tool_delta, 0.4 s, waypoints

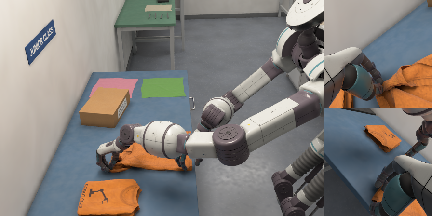R 90 1054 1273, 0 100 0, -95 0 -32, 41, tips 22 27 153, 30 89 155, 6 89 154. L -286 1061 1283, -8 100 1, 98 8 -16, 0, tips 23 -52 153, 31 -70 154, 6 -61 154. Base. Camera 1892, -2 51 86, 100 4 0

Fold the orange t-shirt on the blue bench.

R485509438500499504509t500495500i500505500m500504500 L500500500500500500501t502476489i499515494m501508496 B500500500
